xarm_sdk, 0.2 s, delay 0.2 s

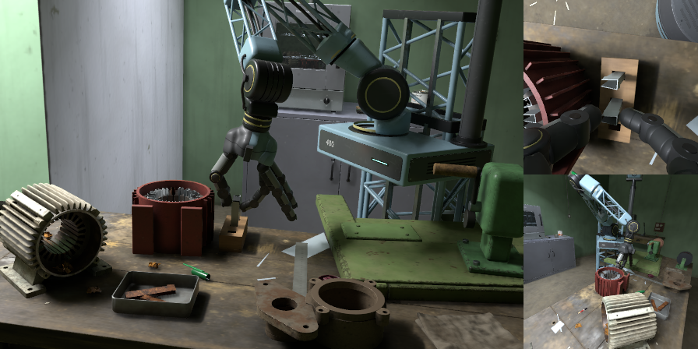R 532 93 100, 11 -20 -97, -82 53 -20, 18, tips 0 -22 176, 30 124 157, 0 20 178, -30 125 157. Camera 1069 1130 505, -48 -83 -28, -87 49 5
arm.set_servo_cartesian([532.3, 92.7, 100.2, -168.2, -6.1, -124.2])
arm.set_gripper_position(101)
arm.move_thumb(0.0, -21.8, 176.0)
arm.move_index(30.3, 124.4, 156.9)
arm.move_middle(0.0, 19.7, 178.1)
arm.move_ring(-30.3, 124.7, 157.0)

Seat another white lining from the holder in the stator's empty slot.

arm.set_servo_cartesian([534.1, 91.9, 100.6, -168.1, -6.0, -124.1])
arm.set_gripper_position(4)
arm.move_thumb(0.0, -17.6, 174.8)
arm.move_index(30.3, 122.7, 158.4)
arm.move_middle(0.0, 14.3, 176.0)
arm.move_ring(-30.3, 122.6, 157.9)
